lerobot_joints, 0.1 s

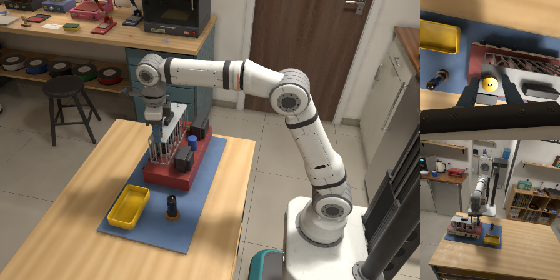R joints 1 23 71 0 86 -13, 624 -11 1049, -1 0 -100, 21 -98 0, 42. Torso joints 339. Base. Camera 315 731 1698, 14 -75 -65, -98 -21 2
{"j1.pos": 1.1, "j2.pos": 23.4, "j3.pos": 70.8, "j4.pos": -0.1, "j5.pos": 86.2, "j6.pos": -13.5, "grip.pos": 38, "t1.pos": 339.4, "forward.pos": 0.0, "left.pos": 0.0, "turn_left.pos": 0.0}

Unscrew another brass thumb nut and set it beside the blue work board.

{"j1.pos": 1.0, "j2.pos": 23.2, "j3.pos": 70.9, "j4.pos": -0.3, "j5.pos": 86.0, "j6.pos": -13.4, "grip.pos": 38, "t1.pos": 339.4, "forward.pos": 0.2, "left.pos": 0.0, "turn_left.pos": 0.0}
